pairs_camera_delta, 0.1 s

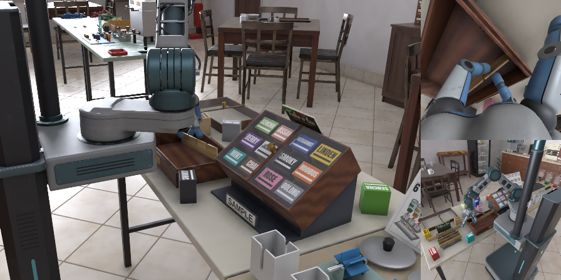R -85 -24 1512, 6 97 23, 91 -15 40, 12, tips 0 -15 157, 124 0 138, 0 16 158, -124 0 138. Base. Camera 594, 1 -93 -37

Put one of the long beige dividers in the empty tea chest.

position x=+0 y=+0 z=+0 rotation rx=+0.0 ry=+0.0 rz=+0.0 grip=-10 thumb thumb_x=+0 thumb_y=+4 thumb_z=+1 index index_x=+0 index_y=+0 index_z=+0 middle middle_x=+0 middle_y=-6 middle_z=+0 ring ring_x=-1 ring_y=+0 ring_z=-1 | base forward=+0 left=+0 turn_left=+0.0
